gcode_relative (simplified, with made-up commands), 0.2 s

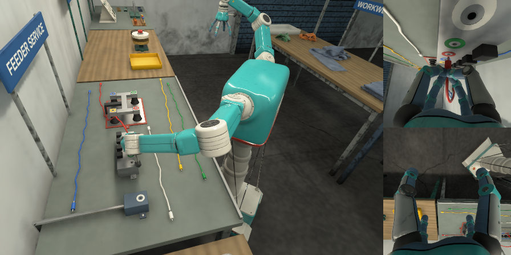R 400 -422 349, 0 0 -100, 0 100 0, 126, tips 0 -73 123, 72 0 123, 0 72 123, -72 0 123. L 402 523 97, 59 -49 -64, 4 82 -58, 0, tips 0 4 117, 5 0 117, 0 -9 121, -11 0 121. Base. Camera -127 1046 782, 32 -70 -63, -88 -47 7

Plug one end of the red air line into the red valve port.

T2 G91 G1 X-0.1 Y0.3 Z-6.0 A0.0 B0.0 C0.0 S0.0
